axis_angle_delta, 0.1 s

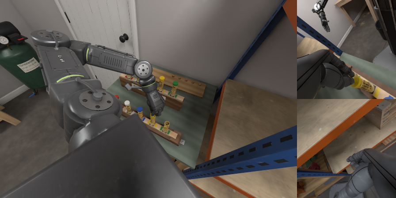R 263 -330 105, -14 87 -48, 76 -21 -62, 81, tips 13 -10 103, 18 89 104, 3 90 105, -11 90 102, -24 88 86. L 268 255 148, 0 0 -100, 5 100 0, 0, tips 13 -33 105, 20 -43 106, 5 -45 106, -8 -34 55, -18 -33 50. Base. Head 53 53. Camera 95 60 595, 36 49 -80, 80 -60 0

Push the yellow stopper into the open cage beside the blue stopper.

right position: 0.0 0.0 0.0
left position: 0.0 0.1 -0.7; thumb: 0.0 -0.4 -0.1; index: -0.1 0.3 -0.1; middle: 0.0 0.2 -0.1; ring: 0.0 0.0 0.0; little: 0.1 0.0 -0.1
base: 0.0 0.0 0.0
